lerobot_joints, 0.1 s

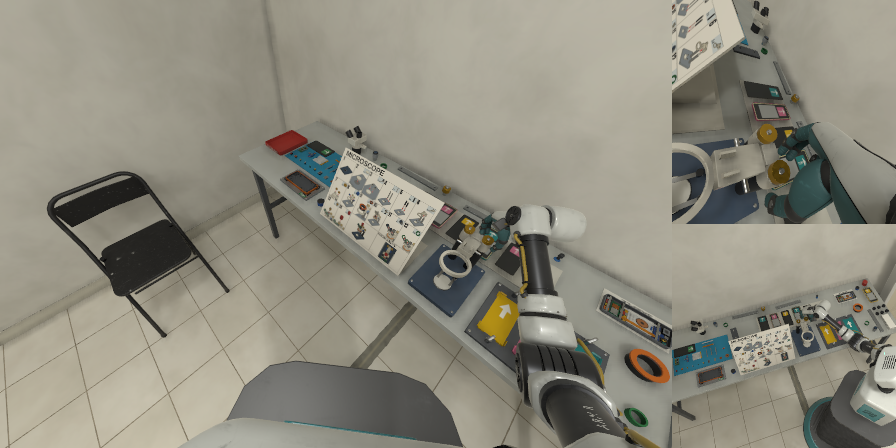R joints 27 27 79 31 -70 -10, 567 -415 185, 0 0 -100, 100 8 0, 51, tips 15 14 124, 24 80 125, 7 80 125, -10 40 66, -22 39 59. Torso joints 444. Base. Camera 70 3 783, 65 7 -76, 10 -99 0
{"j1.pos": 26.9, "j2.pos": 27.1, "j3.pos": 78.7, "j4.pos": 31.0, "j5.pos": -69.8, "j6.pos": -10.0, "grip.pos": 53, "thumb_x.pos": 14.9, "thumb_y.pos": 13.8, "thumb_z.pos": 124.3, "index_x.pos": 23.6, "index_y.pos": 79.5, "index_z.pos": 125.4, "middle_x.pos": 6.8, "middle_y.pos": 79.7, "middle_z.pos": 125.4, "ring_x.pos": -9.9, "ring_y.pos": 40.1, "ring_z.pos": 65.9, "little_x.pos": -21.6, "little_y.pos": 39.1, "little_z.pos": 59.4, "t1.pos": 443.8, "forward.pos": 0.0, "left.pos": 0.0, "turn_left.pos": 0.0}

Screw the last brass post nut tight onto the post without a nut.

{"j1.pos": 27.5, "j2.pos": 27.0, "j3.pos": 77.9, "j4.pos": 31.6, "j5.pos": -69.9, "j6.pos": -10.2, "grip.pos": 43, "thumb_x.pos": 14.9, "thumb_y.pos": 18.8, "thumb_z.pos": 124.3, "index_x.pos": 23.6, "index_y.pos": 74.5, "index_z.pos": 125.5, "middle_x.pos": 5.8, "middle_y.pos": 74.6, "middle_z.pos": 125.4, "ring_x.pos": -10.0, "ring_y.pos": 40.2, "ring_z.pos": 65.3, "little_x.pos": -21.3, "little_y.pos": 39.1, "little_z.pos": 59.5, "t1.pos": 443.8, "forward.pos": -0.1, "left.pos": 0.0, "turn_left.pos": 0.0}
